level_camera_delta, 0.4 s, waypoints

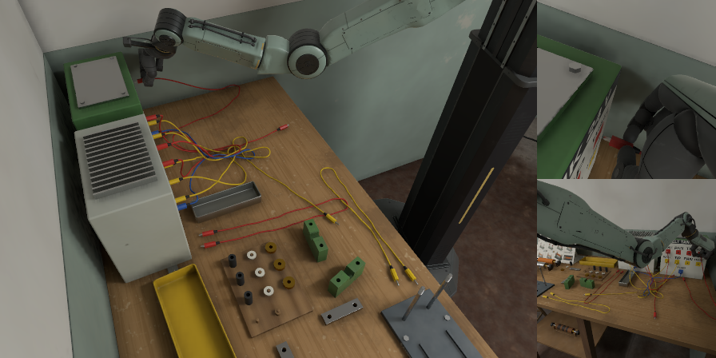R -371 666 996, -30 95 -11, -35 0 94, 0, tips 22 43 128, 24 68 131, 8 54 75, -14 52 67. Base. Camera 827, 0 74 67, 100 1 0

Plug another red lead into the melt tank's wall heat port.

R491500496501499499501t502509496i501492496m500500500r500500500 B500500500
